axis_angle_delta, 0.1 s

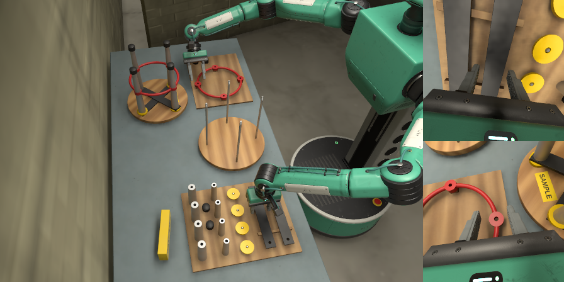R 699 -430 57, 8 70 -71, 99 -12 -1, 49. L 671 280 26, 0 1 -100, 99 -12 0, 52. Base. Camera 1021 787 1172, -19 -59 -79, -95 30 0

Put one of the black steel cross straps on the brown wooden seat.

right position: 0.0 0.0 0.0
left position: 0.0 0.0 -0.4; rotation: -0.24 -0.97 0.04 0.1
base: 0.0 0.0 0.0
